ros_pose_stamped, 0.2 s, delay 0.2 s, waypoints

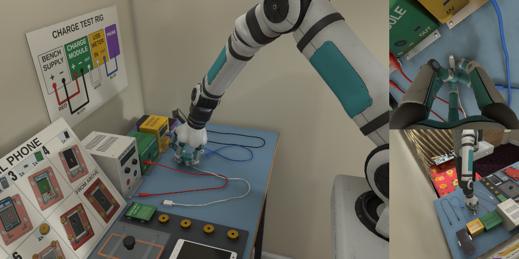R 631 -317 16, 35 2 -94, -94 -6 -35, 2, tips 0 0 128, 17 -7 150, 9 10 132, -10 9 132, -9 -5 147. Base. Camera 272 520 647, 30 -81 -50, -94 -33 -4
pose: {position: {x: 0.6313, y: -0.3175, z: 0.0159}, orientation: {x: -0.718, y: 0.674, z: -0.123, w: 0.126}}
gripper: {position: 0.0015}
thumb: {thumb_x: 0.0000, thumb_y: -0.0002, thumb_z: 0.1284}
index: {index_x: 0.0169, index_y: -0.0070, index_z: 0.1498}
middle: {middle_x: 0.0089, middle_y: 0.0095, middle_z: 0.1323}
ring: {ring_x: -0.0095, ring_y: 0.0089, ring_z: 0.1322}
little: {little_x: -0.0091, little_y: -0.0049, little_z: 0.1466}
base: {forward: 0.0000, left: 0.0000, turn_left: 0.000}

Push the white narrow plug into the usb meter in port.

pose: {position: {x: 0.6301, y: -0.3171, z: 0.0146}, orientation: {x: -0.719, y: 0.673, z: -0.120, w: 0.128}}
gripper: {position: 0.0000}
thumb: {thumb_x: 0.0000, thumb_y: 0.0000, thumb_z: 0.1280}
index: {index_x: 0.0110, index_y: -0.0010, index_z: 0.1458}
middle: {middle_x: 0.0069, middle_y: 0.0084, middle_z: 0.1316}
ring: {ring_x: -0.0079, ring_y: 0.0078, ring_z: 0.1313}
little: {little_x: -0.0104, little_y: -0.0044, little_z: 0.1466}
base: {forward: 0.0006, left: -0.0001, turn_left: 0.000}
